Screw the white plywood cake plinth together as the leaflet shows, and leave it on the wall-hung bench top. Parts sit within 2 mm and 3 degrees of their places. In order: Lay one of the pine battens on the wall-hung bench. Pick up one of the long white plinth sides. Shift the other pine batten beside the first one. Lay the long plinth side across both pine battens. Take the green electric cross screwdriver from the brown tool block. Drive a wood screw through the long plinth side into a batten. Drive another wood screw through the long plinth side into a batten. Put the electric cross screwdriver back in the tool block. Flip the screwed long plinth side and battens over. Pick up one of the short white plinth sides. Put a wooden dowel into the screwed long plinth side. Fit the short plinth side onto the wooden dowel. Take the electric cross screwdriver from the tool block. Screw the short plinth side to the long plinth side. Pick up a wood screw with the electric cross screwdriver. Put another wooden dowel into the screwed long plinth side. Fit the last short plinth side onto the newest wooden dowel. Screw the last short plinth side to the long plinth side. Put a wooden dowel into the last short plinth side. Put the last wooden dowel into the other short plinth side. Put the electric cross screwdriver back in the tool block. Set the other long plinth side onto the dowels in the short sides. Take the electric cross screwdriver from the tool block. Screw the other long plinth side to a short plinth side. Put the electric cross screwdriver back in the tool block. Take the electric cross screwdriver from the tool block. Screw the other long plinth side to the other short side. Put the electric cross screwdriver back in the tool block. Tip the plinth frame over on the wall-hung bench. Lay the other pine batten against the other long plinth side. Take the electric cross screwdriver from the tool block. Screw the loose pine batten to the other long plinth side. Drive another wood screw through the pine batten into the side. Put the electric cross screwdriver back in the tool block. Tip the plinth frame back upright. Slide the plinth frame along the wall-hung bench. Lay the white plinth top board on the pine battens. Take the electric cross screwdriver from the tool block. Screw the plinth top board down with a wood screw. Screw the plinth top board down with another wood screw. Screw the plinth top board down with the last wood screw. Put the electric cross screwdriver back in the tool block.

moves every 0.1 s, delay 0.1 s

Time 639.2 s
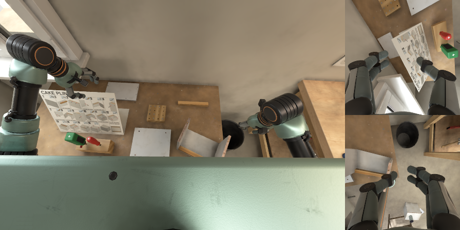C565 R583646303514598510598488486021t500480645i512518647m488518647e605613228 L412623340502597523449521416060t500539645i512462646m488462646e388606262

B509528418
B509527419
B508526423
B508525425
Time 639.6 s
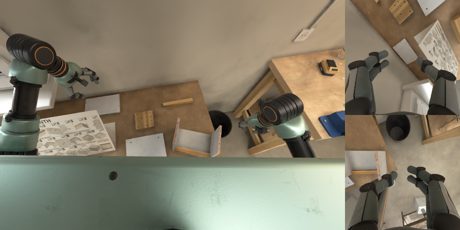C565 R584646303514598510598487486021t500480645i512518647m488518647e607613230 L412623340502597523449521416060t500539645i512462646m488462646e389606258

B508523430
B507521436
B506519443
B505518448
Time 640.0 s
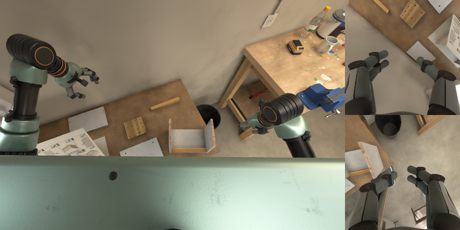C565 R584646303514598510598487486021t500480645i512518647m488518647e606612230 L412623340502597523449521416060t500539645i512462646m488462646e389606258

B504514458
B503511465
B502508475
B501506484
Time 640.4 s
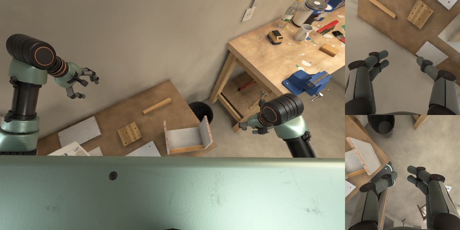C565 R584646303514598510598487486021t500480645i512518647m488518647e606612227 L412623340502597523449521416060t500539645i512462646m488462646e389605261

hold
hold
hold
hold
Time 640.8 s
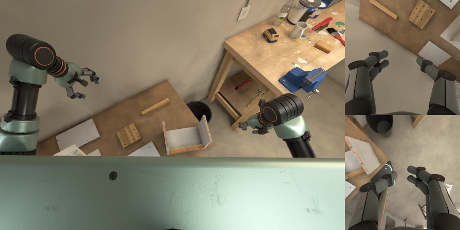C565 R584646303514598510598487486021t500480645i512518647m488518647e605612227 L412623340502597523449521416060t500539645i512462646m488462646e389605261

hold
hold
R500500499
R500504499e500505500 L500504499e501505500
R500511499e500512500 L500511499e501512500
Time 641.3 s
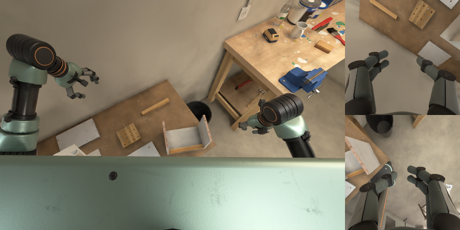C565 R584646303514598510598487486021t500480645i512518647m488518647e605612227 L412623340502597523449521416060t500539645i512462646m488462646e388605261

R500519499e498520500 L500519498e501519500
R500525499e496524498 L500525499e501523498
R500525499e496524498 L500525499e502523498
R500521499e499522500 L500521499e501522500
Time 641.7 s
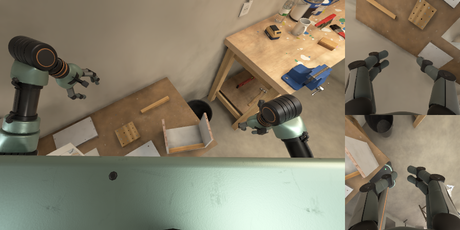C565 R583648303514598510598488486021t500480645i512518647m488518647e604613227 L412625340502597523449521416060t500539645i512462646m488462646e389606260

R500520498e500521500 L500519498e501522501
R500520498e500521500 L500519499e500521501
R500520499e500521501 L500519499e500521501
R501515499e504519503 L500515499e500520503
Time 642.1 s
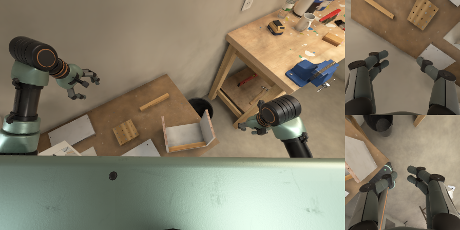C565 R583648303514598510598488486021t500480645i512518647m488518647e604612226 L412624340502597523449521416060t500539645i512462646m488462646e389605260

R501508499e505513504 L501509499e499514503
hold
L500499498
hold
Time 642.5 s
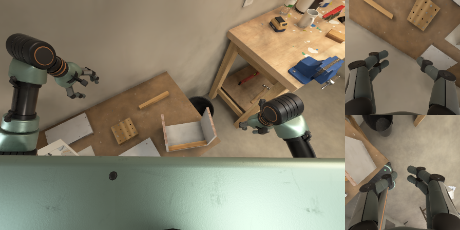C565 R583646303514598510598487486021t500480645i512518647m488518647e605612227 L412623340502597523449521416060t500539645i512462646m488462646e388605261

hold
R500500499 L495505498500497500500t500502500i500498500m500498500
L489511496499494499500t500510500i500490500m500489500
L482518493498491499500t500518500i500482500m500481500
